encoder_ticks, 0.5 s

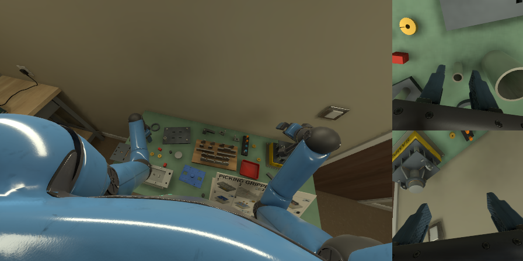R joints 10 10 140 0 -112 16, 500 -290 384, 61 -10 -79, 38 91 18, 94. L joints 34 16 73 0 -89 -54, 455 468 49, 0 0 -100, 34 94 0, 42. Torso joints 841. Base. Camera 97 18 902, 51 14 -85, 27 -96 0
2163,2161,3643,2051,772,2235,94,2435,2231,2874,2048,1037,1432,42,841,0,0,2048

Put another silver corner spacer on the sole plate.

2163,2161,3643,2050,773,2235,94,2435,2235,2837,2048,1071,1432,42,841,0,0,2048
